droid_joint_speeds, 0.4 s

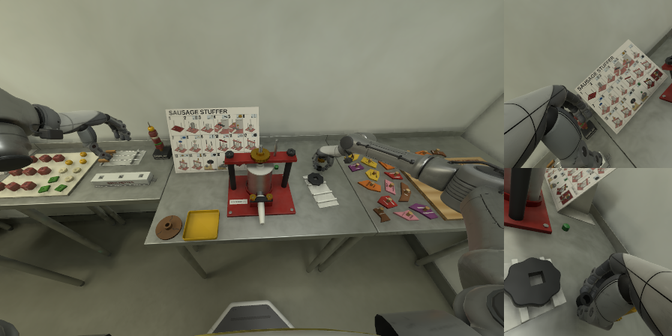R joints 50 60 -61 78 95 -41 -29, 716 -379 16, 0 0 -100, 71 71 0, 17, tips 16 33 134, 25 67 135, 6 66 135, -11 43 66. L joints 50 106 -54 135 63 -38 51, 558 379 314, 17 -5 -98, -95 26 -17, 60, tips 12 -13 134, 25 -89 135, 7 -89 136, -11 -90 132. Torso joints 797. Base. Head -3 46. Camera 136 -4 637, 69 -4 -72, -5 -100 0

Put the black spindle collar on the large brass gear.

[0.12, 0.09, 0.02, 0.17, -0.05, -0.12, 0.21, 0.98, 0.000, 0.000, 0.000, 0.000, 0.000, 0.000, 0.000, 0.000, 0.000, 0.000, 0.003, -0.012, 0.00, 0.00, 0.00, 0.00, 0.00, 0.00, 0.00, 0.42, 0.000, 0.000, 0.000, 0.000, 0.000, 0.000, 0.000, 0.000, 0.000, 0.000, 0.000, 0.000, 0.000, 0.000, 0.000, 0.000, 0.00, 0.00]
